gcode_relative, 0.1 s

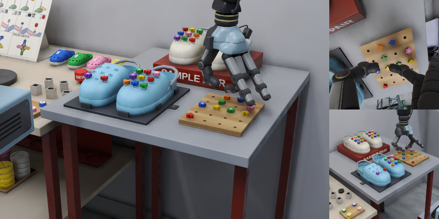R 726 -319 900, -1 0 -100, -48 -88 0, 23, tips 0 -24 158, 30 123 158, 0 22 160, -30 123 158. Camera -504 -618 1386, 86 32 -40, 36 -93 1

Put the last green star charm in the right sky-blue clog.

G91 G1 X-0.3 Y-1.0 Z-4.2 A0.0 B0.0 C0.0 S23.7
